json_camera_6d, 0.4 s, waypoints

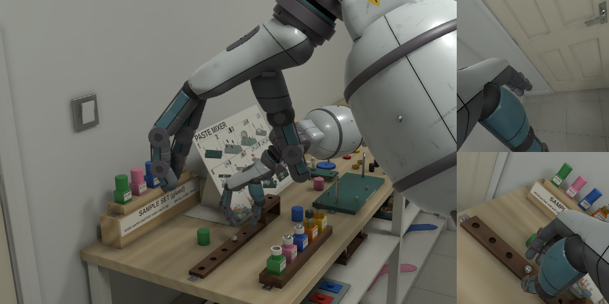R 40 178 1515, 1 95 31, -96 -8 28, 30, tips 22 33 154, 34 83 155, 9 84 155. L 7 19 631, 3 95 31, 100 -2 -4, 119, tips 21 14 152, 30 -130 154, 6 -130 154. Base. Camera 733, -3 -95 -31
{"right": {"position": [0.040, 0.178, 1.515], "rotation": [-0.293, 0.298, -0.908, -0.956, -0.082, 0.282], "gripper": 0.030, "thumb": [0.022, 0.033, 0.154], "index": [0.034, 0.083, 0.155], "middle": [0.009, 0.084, 0.155]}, "left": {"position": [0.007, 0.019, 0.631], "rotation": [0.030, -0.314, 0.949, 0.999, -0.017, -0.038], "gripper": 0.119, "thumb": [0.021, 0.014, 0.152], "index": [0.030, -0.130, 0.154], "middle": [0.006, -0.130, 0.154]}, "base": [0.000, 0.000, 0.000]}

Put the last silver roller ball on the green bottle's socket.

{"right": {"position": [0.020, 0.198, 1.542], "rotation": [-0.434, 0.296, -0.851, -0.901, -0.147, 0.408], "gripper": 0.031, "thumb": [0.021, 0.033, 0.154], "index": [0.034, 0.083, 0.155], "middle": [0.009, 0.084, 0.155]}, "left": {"position": [0.007, 0.019, 0.631], "rotation": [0.030, -0.314, 0.949, 0.999, -0.018, -0.038], "gripper": 0.119, "thumb": [0.021, 0.014, 0.152], "index": [0.030, -0.130, 0.154], "middle": [0.006, -0.130, 0.154]}, "base": [0.000, 0.000, 0.000]}
